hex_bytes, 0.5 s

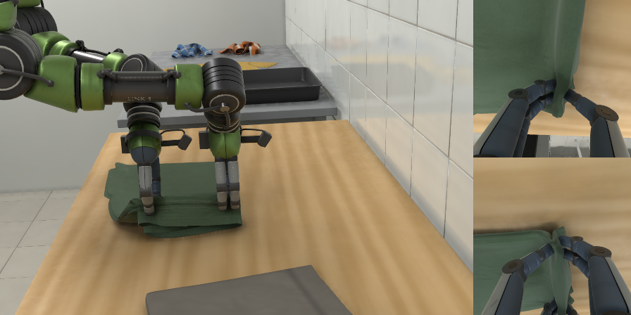R -37 446 1114, 1 100 -4, 6 -4 -100, 5, tips 0 -4 144, 12 17 147, -12 19 146. L -182 447 1110, 0 100 -4, 6 -4 -100, 4, tips 0 22 144, 12 0 145, -12 2 146. Base. Camera 500, -1 31 95, 100 5 0

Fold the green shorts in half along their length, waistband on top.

7FF7817387E47FA802FFF80080080080080080080080080080077972D7EB7FC7FFFFF800800800800800800800800800800800800
